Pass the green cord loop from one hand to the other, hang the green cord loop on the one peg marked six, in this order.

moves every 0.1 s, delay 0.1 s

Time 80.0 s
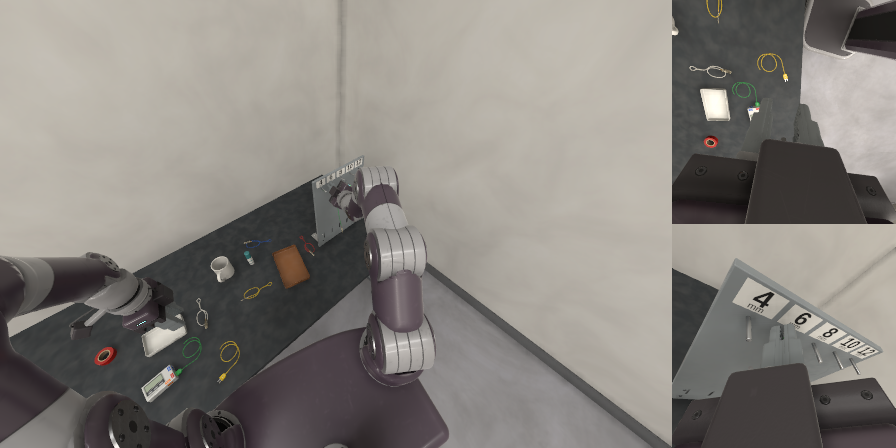C549 R495654434463522590545419538003e521584345 L404643295510599503550498413027e430538253

R497505497520500477500
R498507497520500478500e492523508 Le499501501
R499507498520501478500
R500507498520501478500
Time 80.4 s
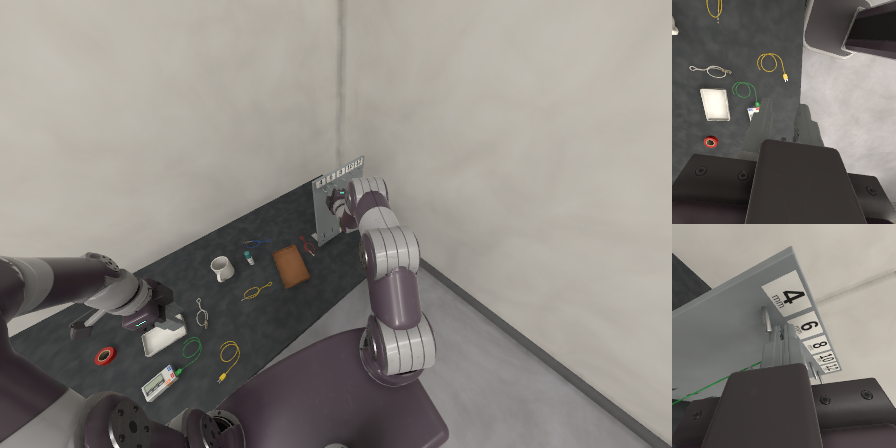C549 R494657433467506594514402511003e518594348 L404643295510599504550498413027e430538253

R500507498520500478500
R501507499520500478500
R502507499520500478500
R503507500519500478500
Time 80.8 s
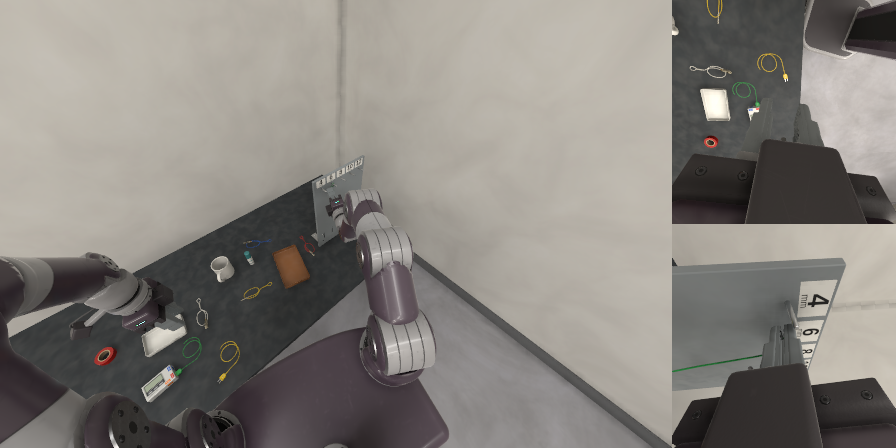C549 R494660434467491594484402485003e518603349 L404643295510599504550498413027e430538253

R503506500516500481500
R502504499512500486500
R501501499507500492500
hold
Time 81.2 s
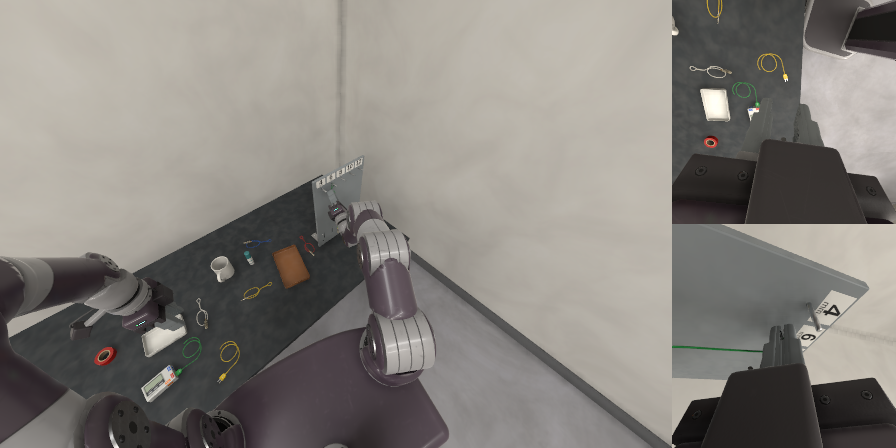C549 R495663434463479590459417464003e521614350 L404643295510599504550498413027e430538253

R500499498
hold
hold
hold
